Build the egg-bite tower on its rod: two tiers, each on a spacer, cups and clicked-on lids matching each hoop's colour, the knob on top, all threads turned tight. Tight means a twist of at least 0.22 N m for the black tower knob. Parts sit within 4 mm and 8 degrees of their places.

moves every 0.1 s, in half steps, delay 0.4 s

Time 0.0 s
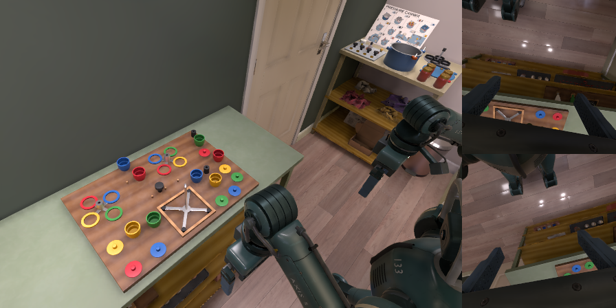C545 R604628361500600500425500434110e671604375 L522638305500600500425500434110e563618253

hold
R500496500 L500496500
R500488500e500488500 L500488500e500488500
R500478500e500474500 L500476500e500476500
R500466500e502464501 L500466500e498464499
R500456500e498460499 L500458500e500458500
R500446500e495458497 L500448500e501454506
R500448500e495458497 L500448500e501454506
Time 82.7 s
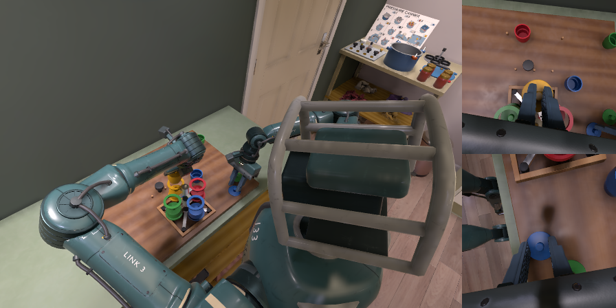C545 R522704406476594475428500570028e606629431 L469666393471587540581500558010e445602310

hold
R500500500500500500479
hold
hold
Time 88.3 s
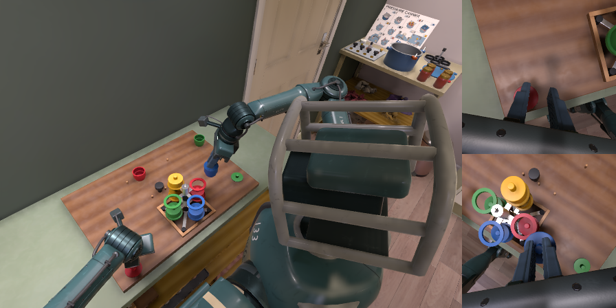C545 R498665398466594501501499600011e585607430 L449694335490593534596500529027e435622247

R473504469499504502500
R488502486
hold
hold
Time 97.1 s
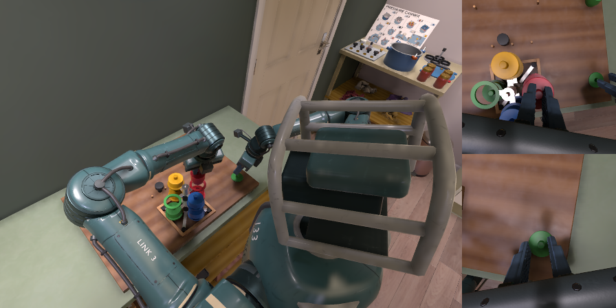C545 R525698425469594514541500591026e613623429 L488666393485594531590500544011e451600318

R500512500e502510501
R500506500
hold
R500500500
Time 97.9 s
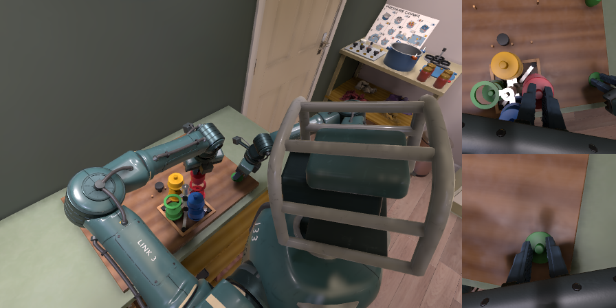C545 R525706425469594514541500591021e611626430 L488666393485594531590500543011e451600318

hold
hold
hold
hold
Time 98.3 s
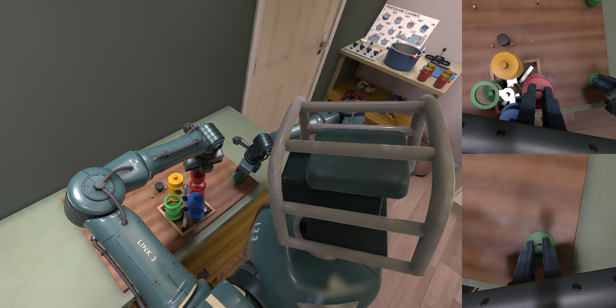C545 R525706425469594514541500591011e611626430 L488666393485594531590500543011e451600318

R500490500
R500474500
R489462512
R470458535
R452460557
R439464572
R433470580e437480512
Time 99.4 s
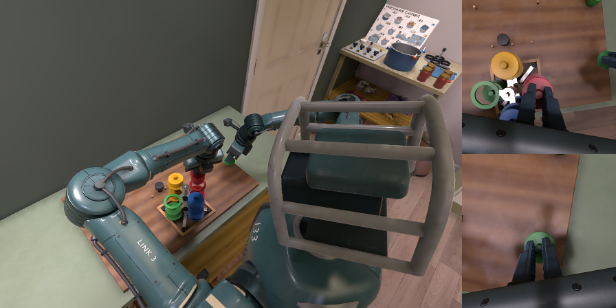C545 R514694438469594513541500591011e605622431 L488666393485594531590500543011e451600318

R436502579 L500530500
R446506565 L500528500
R463510545 L500526500
R483510524 L500520500
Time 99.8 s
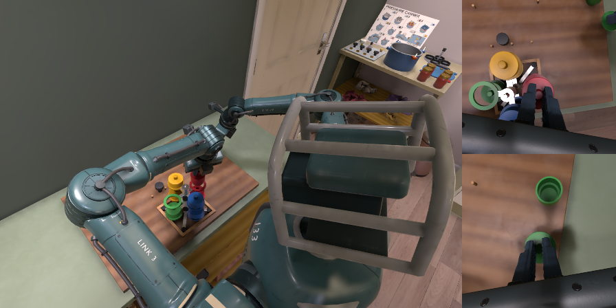C545 R497691458469594513541501591011e585622433 L488669393485594531590500543011e451601319

R495506511
hold
hold
hold
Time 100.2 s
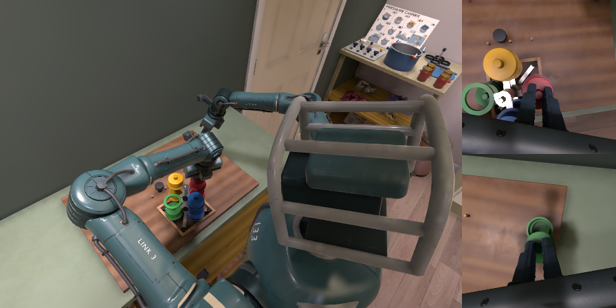C545 R489692469469594514541500591011e574625432 L488675393485594531590500543011e450604320

R483504507 L500500500501500498516
R466508513
R473514507 L498500499500500500500
R490516503
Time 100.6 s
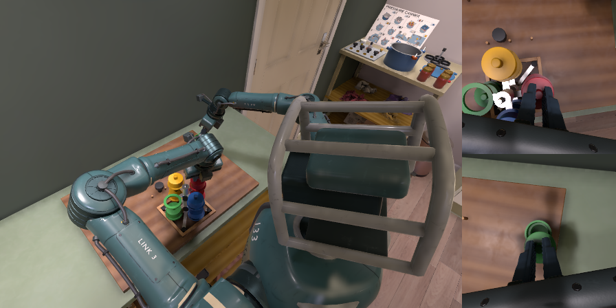C545 R488693469469594514541500591011e573626432 L488675393485594531590500543011e450604320

R500516503 L502496501
R502518501 L502492501
R501528498500500497500 L500478500
R501538498498500496500 L493466495
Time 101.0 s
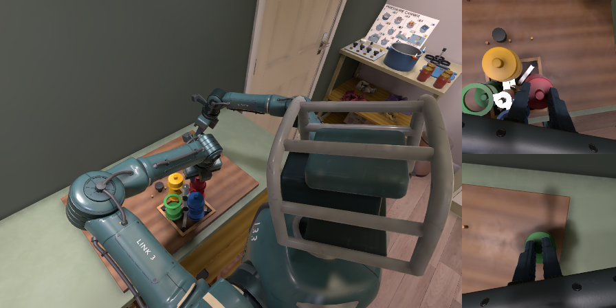C545 R484695471469594514541500591011e567628431 L488675393485594531590500544027e450604319

R504548498496500495500 L466468486e484482467
R505556496 L434480475500500500523
R505556496497500493500 L410492465
R504550498 L399500459
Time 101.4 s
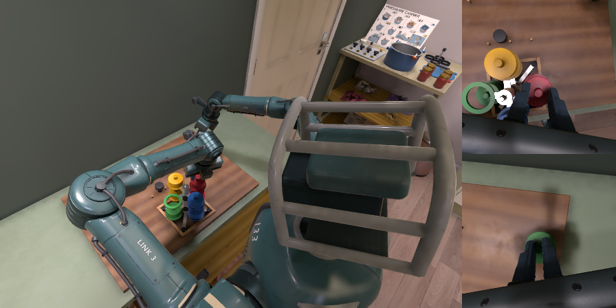C545 R484697471469594514541500591011e566630431 L488670392485594531590500543027e450602318

R503514500498498496500e498494499 L394504459e457514415
R501472496498498499500 L394504459e465512416
R497446473500500500500 L397500455e471514420
R491430447 L398498449e476518424
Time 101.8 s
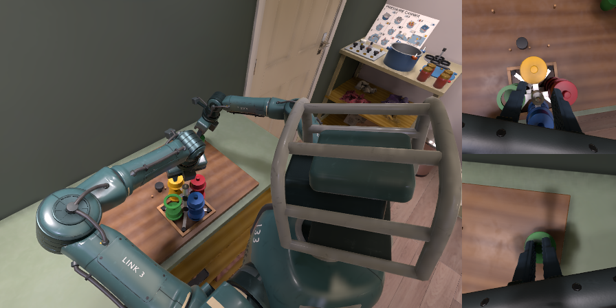C545 R484697471469594515542500591011e566630431 L471667384485594532590500543046e441603304

R490440424500500500500 L398504449e480520424
R487448415 L399514452
R486450409 L407526455
R488448407 L416532459
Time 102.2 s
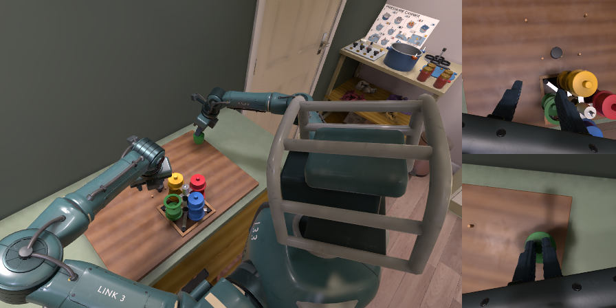C545 R483688465469594515541499591011e569623431 L449667374485594531590500543050e435606286

R488448407 L438528470
R488450410 L458520482
R488450410 L481510492
R488450410
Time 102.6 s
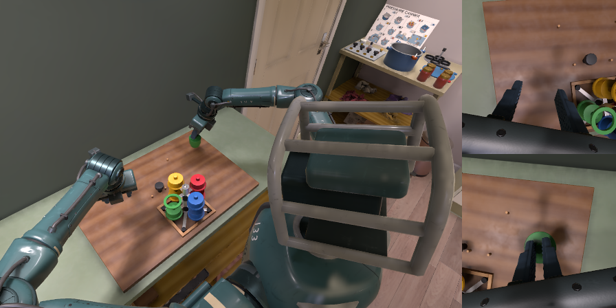C545 R480677446469594515541500591011e571614430 L429672364485594531590500543050e432613273

R486450409
R486452409
R488454407e471456472
R487460405
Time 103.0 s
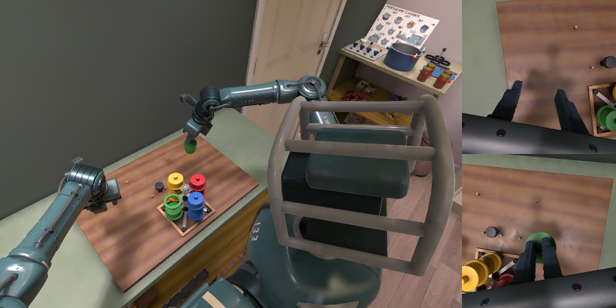C545 R477668429469594515542500591011e570608428 L423675362485594531590500543050e431615270

R487470402498498499500 L500500500
R486482399
R486496399
R487512402
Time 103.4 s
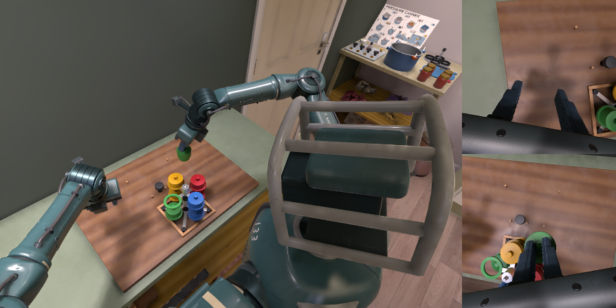C545 R474656407469594515542500591011e563597421 L423675362485594531590500543050e431615270

R488536417
R491554437
R494552464
R497536480
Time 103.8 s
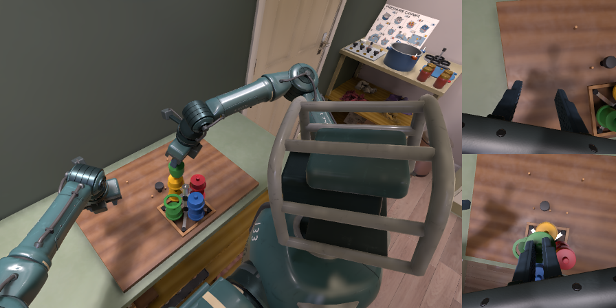C545 R471655385469594514541500591011e553593414 L423675362485594531590500544050e431615270

R499518492
hold
hold
hold
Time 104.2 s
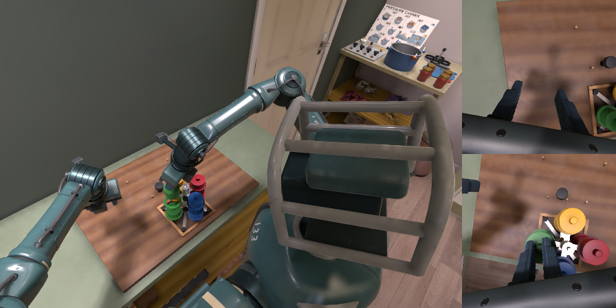C545 R469665376469594514541500591011e545595411 L423675362485594531590500544050e431615270

R500510503
R499522504
R500528503
R500528500e492506497
R500528500
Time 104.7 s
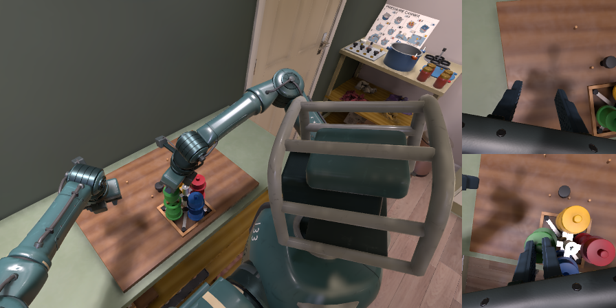C545 R469666375469594514541500591011e545596411 L423675362485594531590500543050e431615270

R501524498 L500500500
R501514498
hold
hold
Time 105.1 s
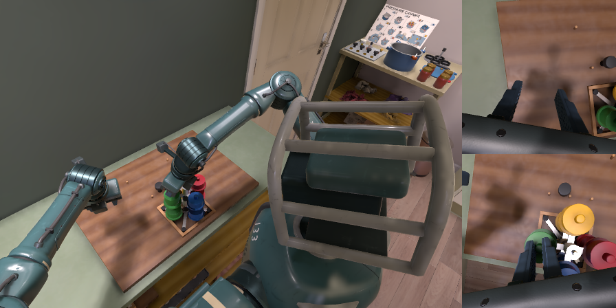C545 R469672376468594514541500591011e544598411 L423675362485594531590500544050e431615270

R500500500500500500515
hold
hold
hold
R500496500
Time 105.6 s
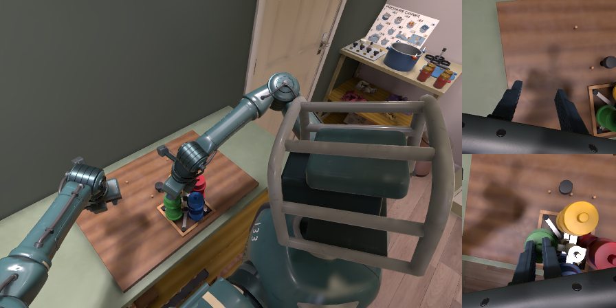C545 R469674376468594514541500591011e543599411 L423675362485594531590500544050e431615270

R499478502
R498460503
R492464514498490496500
R484478526497480490500
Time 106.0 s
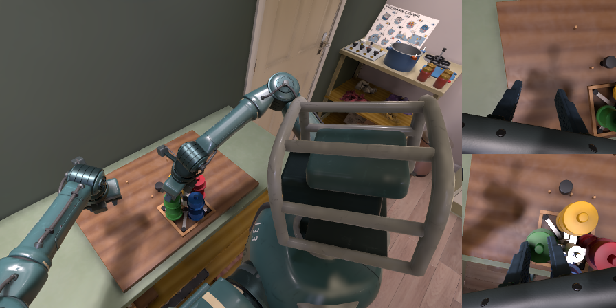C545 R469674376468594514541500591026e543599411 L423675362485594531590500544050e431615270

R479492536497472488500
R476502540497468488521
R476512540498468489500
R476518537498468489500
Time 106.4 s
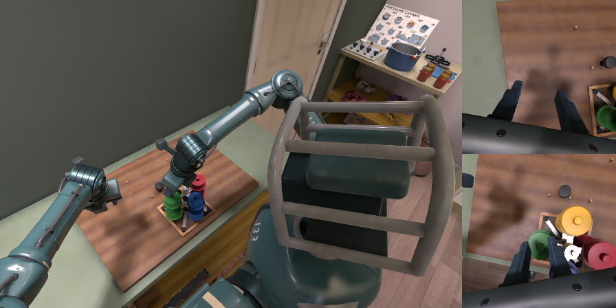C545 R469668377469594513538500592026e545597412 L423675362485594531590500543050e431615270

R476522537499466487500
R478522538501466488500
R478524538501468488500
R479526536502468487500
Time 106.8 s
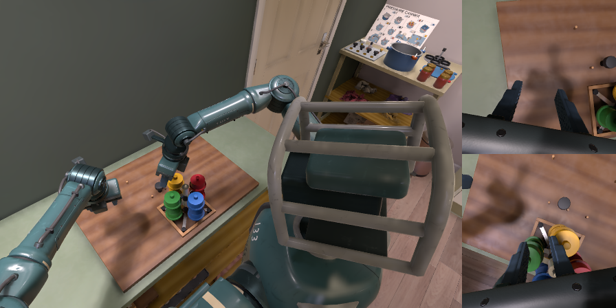C545 R463669386477597503514500599040e543605415 L423675362485594531590500544050e431615270

R478526538504466488500
R478526538504466488500
R480524535504470488500
R482522532504472491500
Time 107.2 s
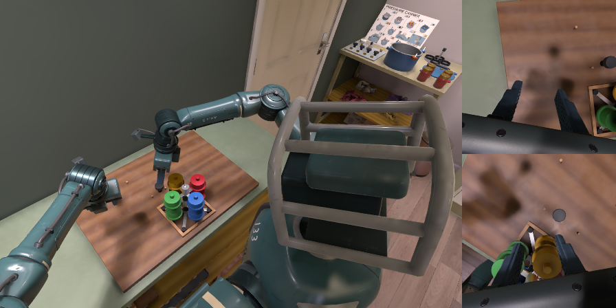C545 R459674394487599498490500599047e537613413 L423675362485594531590500544050e431615270

R486516522505478493500
R492512514503484495500
R497506508501472498500
R499502504502452501500
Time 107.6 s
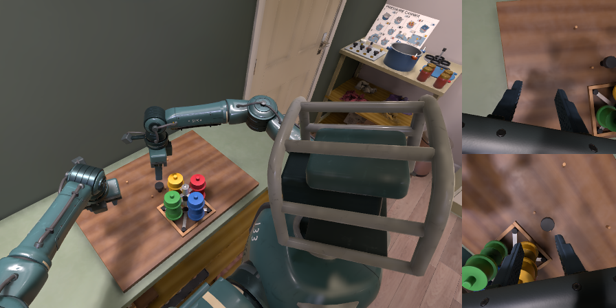C545 R455678401496600498469501595047e531617408 L423675362485594531590500544050e431615270

R499500502502426501500
R500500500502406501500
R498500499500396503500
R500498500500394503500
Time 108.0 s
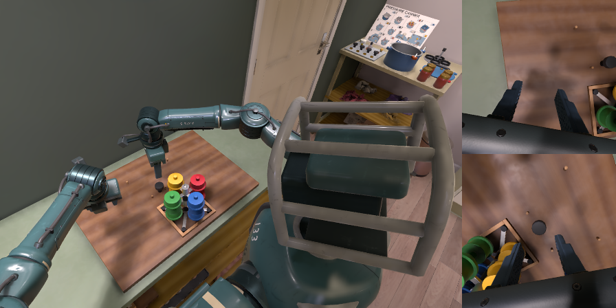C545 R453681404500600500452501588047e528621405 L423675362485594531590500544050e431615270

R500498500502392501500
R500500500502396501500
R500502500500414500500
R500502500500438500500
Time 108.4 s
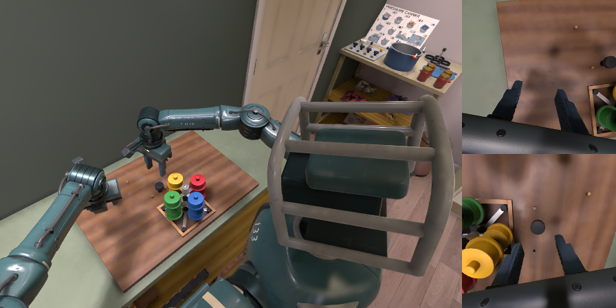C545 R453681405500600500409500542047e528622405 L423675362485594531590500543050e431615270

R500512500500468500500
R500528500500490500500
R500550500
R500564500e494526498
